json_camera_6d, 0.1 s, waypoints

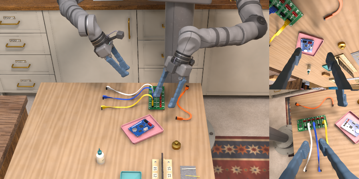R -42 -80 1594, 56 67 50, -6 63 -78, 26. L 116 36 1488, -34 88 32, 63 47 -62, 68. Camera 1091, -3 -78 -63
{"right": {"position": [-0.042, -0.080, 1.594], "rotation": [0.829, -0.402, -0.388, -0.060, 0.627, -0.777], "gripper": 0.026}, "left": {"position": [0.116, 0.036, 1.488], "rotation": [0.696, 0.004, 0.718, 0.633, 0.468, -0.617], "gripper": 0.068}}

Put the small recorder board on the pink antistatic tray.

{"right": {"position": [-0.042, -0.080, 1.594], "rotation": [0.824, -0.407, -0.393, -0.059, 0.630, -0.775], "gripper": 0.026}, "left": {"position": [0.125, 0.029, 1.486], "rotation": [0.698, 0.001, 0.716, 0.632, 0.469, -0.617], "gripper": 0.068}}
